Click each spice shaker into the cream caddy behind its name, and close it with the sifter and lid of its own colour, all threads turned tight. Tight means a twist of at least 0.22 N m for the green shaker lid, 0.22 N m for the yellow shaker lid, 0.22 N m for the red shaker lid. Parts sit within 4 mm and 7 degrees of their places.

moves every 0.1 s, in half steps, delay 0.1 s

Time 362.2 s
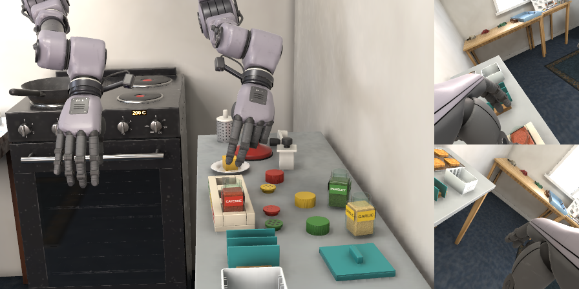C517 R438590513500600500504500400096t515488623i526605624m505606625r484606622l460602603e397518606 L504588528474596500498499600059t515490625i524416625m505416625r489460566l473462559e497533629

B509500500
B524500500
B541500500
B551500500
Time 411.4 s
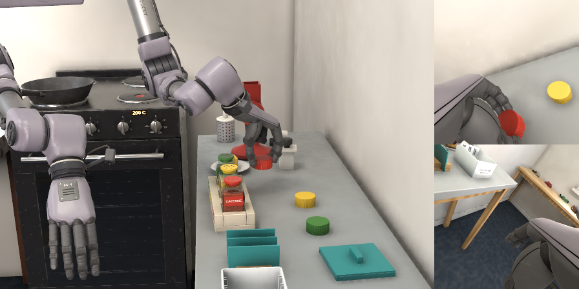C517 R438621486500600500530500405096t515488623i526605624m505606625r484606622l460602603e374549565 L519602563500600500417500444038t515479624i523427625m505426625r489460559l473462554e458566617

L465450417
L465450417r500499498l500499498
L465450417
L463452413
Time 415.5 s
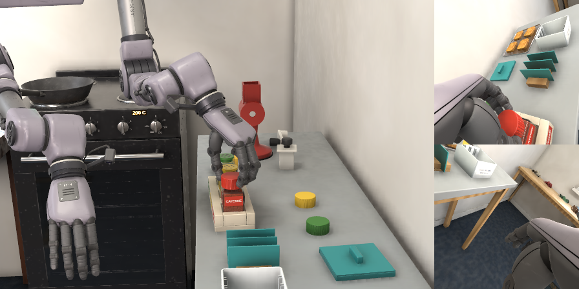C517 R438621486500600500530500405096t515488623i526605624m505606625r484606622l460602603e374549565 L503601527500600501434499576038t515480625i523428625m505427625r488458556l472461551e453567618

L500506504499616503500
L500506504499616503500
L502506504499616503500
L502506504501618502500
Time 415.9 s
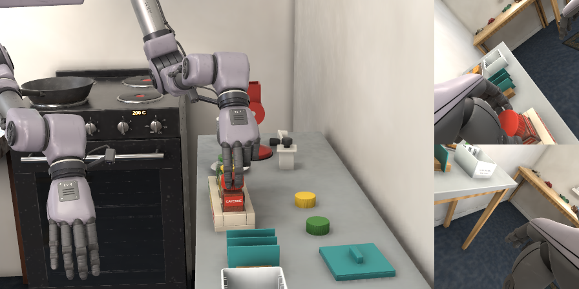C517 R438621486500600500530500405096t515488623i526605624m505606625r484606622l460602603e374549565 L503601527501600501511499599038t516480625i523428625m505427625r488458556l472461551e473562621

L502504504501612502500
L503504503499602503500
L503504503500588504500
L501504502501566502500
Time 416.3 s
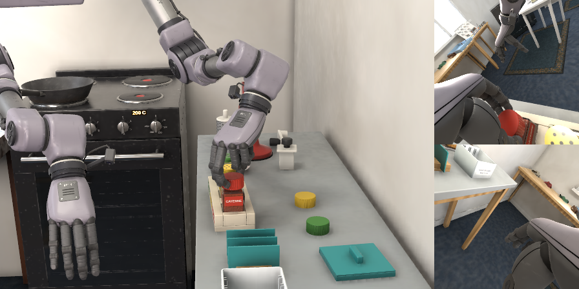C517 R438621486500600500530500405096t515488623i526605624m505606625r484606622l460602603e374549565 L503601528501600500576499565038t516480625i523427625m505427625r488458556l472461551e481553607

L500504500501548502500t499491498i500504499m500504499r500499500l500499500
L500504500501526502500t500497500i500502500m500501500
Lt500501500i500499500m500500499r500501500l500501500
L499504503502498499500m500499500r500501500l500501500
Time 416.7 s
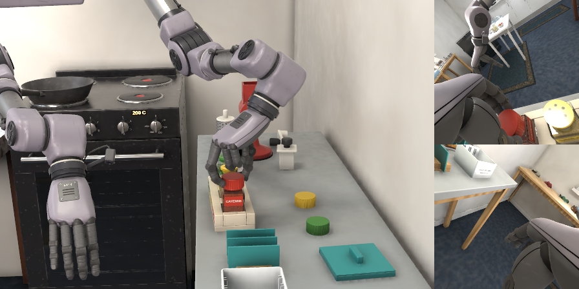C517 R438621486500600500530500405096t515488623i526605624m505606625r484606622l460602603e374549565 L503601528500600500591500541039t517480625i523426625m505426625r488457556l472460551e482549600

L499504503502490499500t500501500i500499500
L500502500500472500500t500501500i500499500m500499500
L499500498500450500500t500503500i500497500m500497500
L498500501500422500500t499507500i501493500m500494500r500501503l500501502
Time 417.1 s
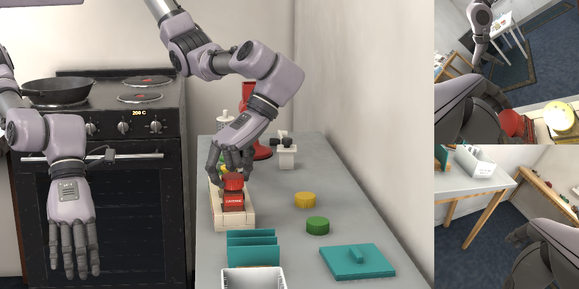C517 R438621486500600500530500405096t515488623i526605624m505606625r484606622l460602603e374549565 L503602528500600500585500553042t517483625i523425625m505425625r488458556l473461551e481552606

L497500499500400500500t499505500r500501505l500501505
L497500499500390500500r500500507l500500506
L497498497499384498500r500501506l500501505
L497498497497386499500r500501505l500500504
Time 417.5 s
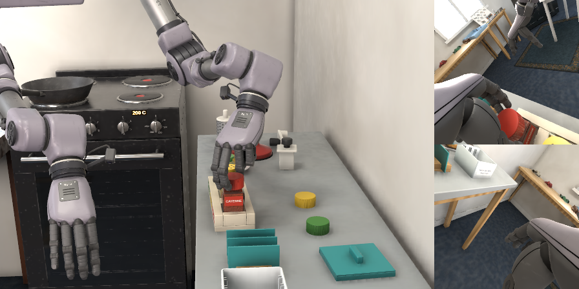C517 R438621486500600500530500405096t515488623i526605624m505606625r484606622l460602603e374549565 L503601528500600502530499596054t516488625i524419625m505419625r489459562l473462556e473562621

L498498496497386499500
L500500496499384498500l500500501
L500500496501384497500
L500500496501386497500
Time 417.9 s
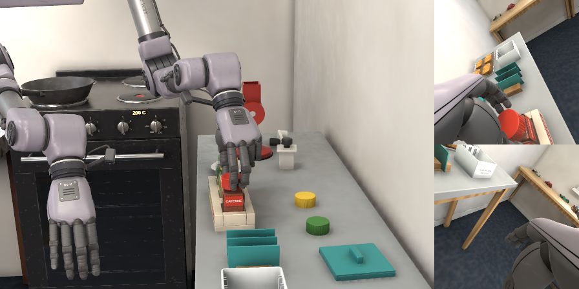C517 R438621486500600500530500405096t515488623i526605624m505606625r484606622l460602603e374549565 L503601527499600500451500587054t516488625i524419625m505419625r489460566l473462559e454568619

L500500496501384497500
L500500496503384497500
L501500497504386498500t499498500i500502500m500501500
L502498499502386499500t499495500i500505500m500505500
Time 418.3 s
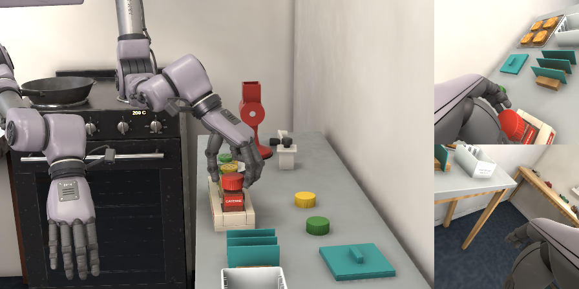C517 R438621486500600500530500405096t515488623i526605624m505606625r484606622l460602603e374549565 L503601527499600500403499522054t516488625i524419625m505419625r489460566l473462559e444564603

L502498499502390499500
L502498499504408498500t500495500i500505500m500504500
L502496499504432498500t500496500i500505500m500504500
L501498502504462498500t500496500i500505500m500499500
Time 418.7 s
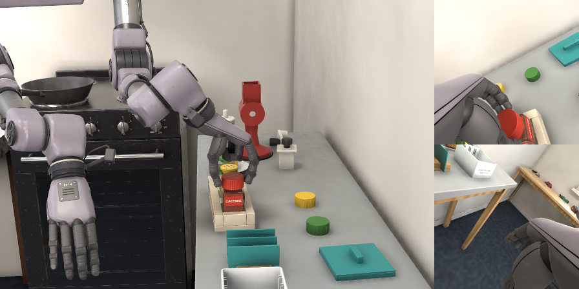C517 R438621486500600500530500405096t515488623i526605624m505606625r484606622l460602603e374549565 L504601526500600499412500453043t515483625i523424625m505424625r489460566l473462559e447555588

Lt500496500i500505500m500499500
Lt500499500i500501500m500501500
Lt501495499i500503500m500504500r500500499
Lt501490498i500505499m500506499r500500497l500500498
Lt501488498i500506499
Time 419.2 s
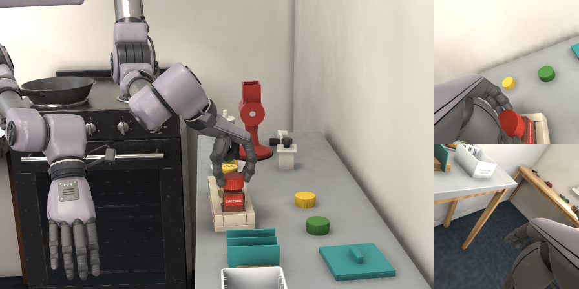C517 R438621486500600500530500405096t515488623i526605624m505606625r484606622l460602603e374549565 L504601527501600501417501444039t515480625i523427626m505425625r489460565l473462559e448553586

L497502499t500491499i500505499r500500497l500500497
L496502500t500493499i500504499m500503499r500500497
Ll500500498
Lt501493499i500505499m500505499r500500497l500500498
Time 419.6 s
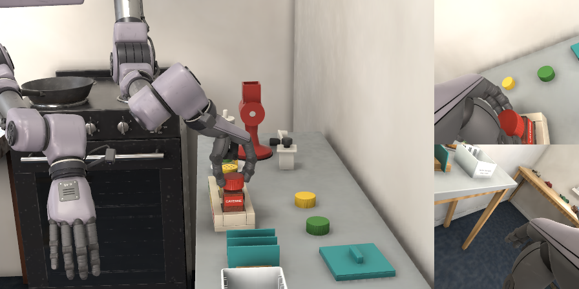C517 R438621486500600500530500405096t515488623i526605624m505606625r484606622l460602603e374549565 L504601527501600501417501444039t515479624i523427625m505424625r489460561l473462556e448553586

L498502501t501492498i500506499r500499497l500500498
Lt501491498i499507499m500506499l500499498
L498504501498508501500r500499498l500499498
L496506502498522501500r500499498l500499498
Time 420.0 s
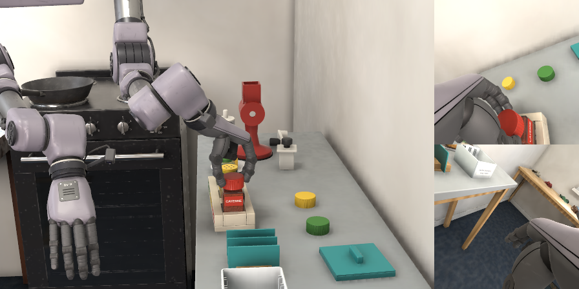C517 R438621486500600500530500405096t515488623i526605624m505606625r484606622l460602603e374549565 L504601527501600500416501446038t515479624i523427625m505425625r488459558l473462553e448554587

L496506502501542502500
L496506502501562502500
L495506502501582502500t499491499r500498499l500499499
L495508502500600500500
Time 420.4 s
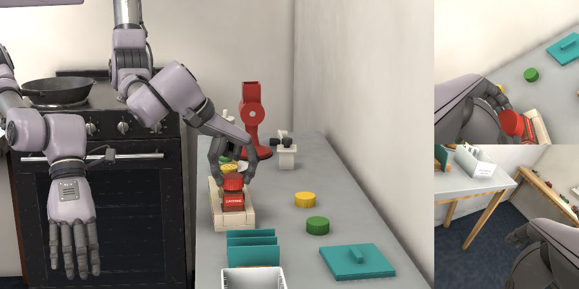C517 R438621486500600500530500405096t515488623i526605624m505606625r484606622l460602603e374549565 L504601527500600500401500483038t515479624i523427625m505425625r488458556l473461552e445560596

L495508502500614500500
L495506504498616501500
L496506506499616503500
L498506505500616500500
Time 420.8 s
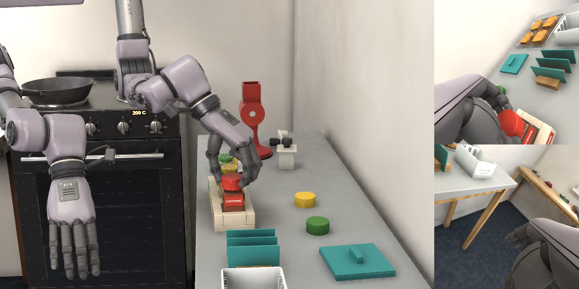C517 R438621486500600500530500405096t515488623i526605624m505606625r484606622l460602603e374549565 L503602527500600500419500559038t514480624i523428625m505425625r488457555l472460551e448567613

L498506505500618500500t501490498i500505499l500499500
L498506505501616502500
L500506504499618503500
L502506504499618503500
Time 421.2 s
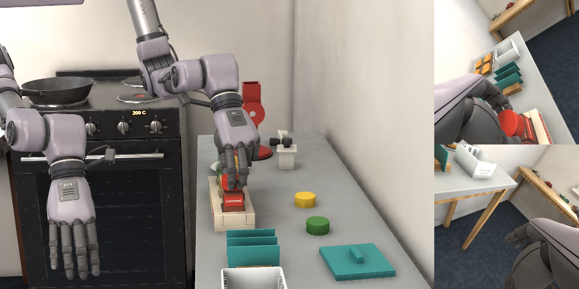C517 R438621486500600500530500405096t515488623i526605624m505606625r484606622l460602603e374549565 L503602527501600501489499599038t515480624i523428625m505426625r488457555l472459551e465565622

L502506505499616503500
L502504504501618502500
L503504503499608503500
L503504501499594503500
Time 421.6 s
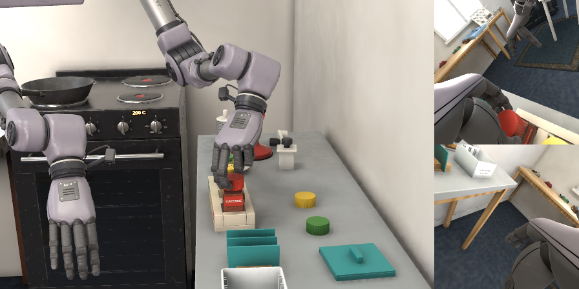C517 R438621486500600500530500405096t515488623i526605624m505606625r484606622l460602603e374549565 L503602528501600501564499577038t516480624i523428625m505426625r488457555l472459551e480557613

L503504501499576503500
L500504500501556502500
L500504500500536500500t499495500i500503500m500502500
L499504498500520500500t499500500i500501500m500501500
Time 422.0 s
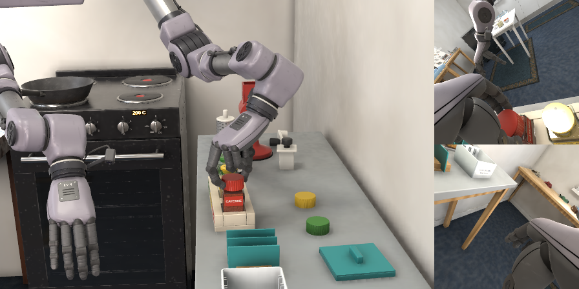C517 R438621486500600500530500405096t515488623i526605624m505606625r484606622l460602603e374549565 L503602528500600500590500544038t516480624i523428625m505426625r488457555l472459551e481550601

L499504498500504500500t500501500i500499500m500499500
L500502500500496500500
L500502500500482500500t500500499i500498500m500498500
L500500500500462500500m500498500
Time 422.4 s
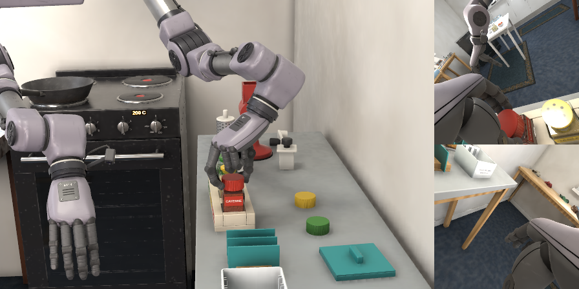C517 R438621486500600500530500405096t515488623i526605624m505606625r484606622l460602603e374549565 L503602528500600500589500546042t516483624i523426625m505425625r488457555l472459551e481551602

L498500501502436499500t500504500i500495500m500495500
L498500501502410499500t500506501i501493500m500495500r500502504l500502504
L497500499500392500500r500503506l500501504
L497500497497386499500t499502500r500502507l500501504
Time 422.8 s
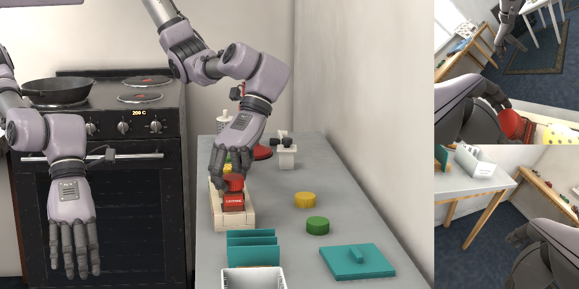C517 R438621486500600500530500405096t515488623i526605624m505606625r484606622l460602603e374549565 L503602528500600502549498587053t516488625i524420625m505420625r488459559l473461554e478559617

L497498497497384499500m500499500r500501506l500501504
L498498496497388499500r500501504l500501504
L500498496499386498500r500500503l500501503
L500500496501386497500
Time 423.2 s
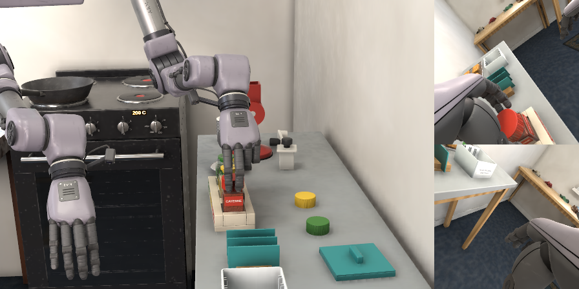C517 R438621486500600500530500405096t515488623i526605624m505606625r484606622l460602603e374549565 L503602528499600500470499595054t515488624i524419625m505419625r489460565l473462559e461567622

L498500496501384497500r500500501
L498500496501384497500
L501500497501386497500
L503498497501386497500
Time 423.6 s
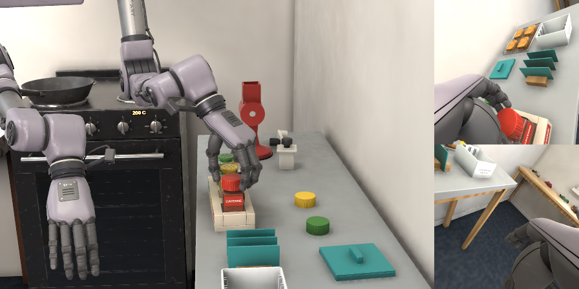C517 R438621486500600500530500405096t515488623i526605624m505606625r484606622l460602603e374549565 L503602527499600500409499542054t515488624i524419625m505419625r489460566l473462559e446566610

L503498497503384497500t500496500i500503500m500503500
L501498497504386498500t500495500i500505500m500505500
L501498497502398499500t500495500
L502498499502420499500t500496500i500505500m500505500
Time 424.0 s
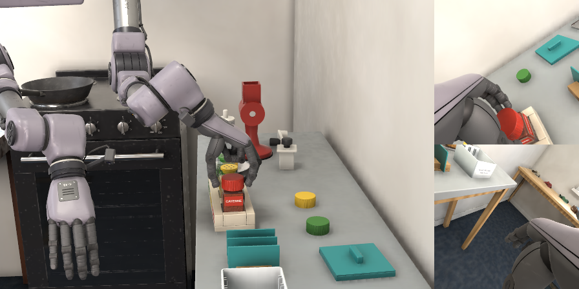C517 R438621486500600500530500405096t515488623i526605624m505606625r484606622l460602603e374549565 L503602527500600499406499466046t515484624i523423625m505422625r489460566l473462559e446558593

L501498502504448498500t500496500i500505500m500500501
L499498503502476499500i500505500m500499500
Lt500496500i500499500m500499500
Lt500496500i500499500
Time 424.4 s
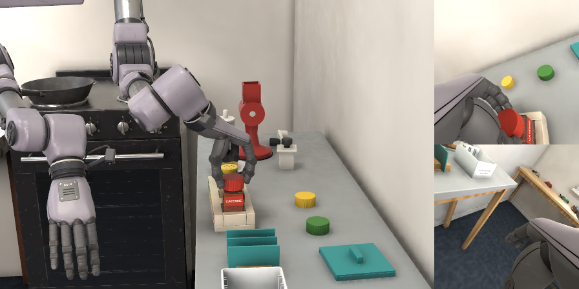C517 R438621486500600500530500405096t515488623i526605624m505606625r484606622l460602603e374549565 L504602527501600500417500444041t515480624i523425626m505422626r489460566l473462559e448554587

Lt500499500i500503500m500502500
L500504500501508502500t501490498i499509499m500507498r500500498l500500499
L501508502500522500500t502477494i499516497m500513496r500500497l500500497
L497510503500538500500t503469490i499518495m500515495r500500497
